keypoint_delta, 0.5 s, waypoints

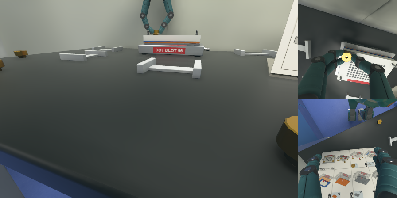R 289 -205 -15, 0 100 0, -77 0 64, 126, tips 0 -75 146, 12 74 147, -12 74 147. L 25 -21 527, 0 100 0, 99 0 -12, 14, tips 0 16 145, 12 -17 147, -12 -14 146. Base. Head 40 25. Camera 51, 0 42 91, 100 0 0

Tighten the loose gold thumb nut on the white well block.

L500499500510500499490501501t500506500i500496500m500493500 B500500500
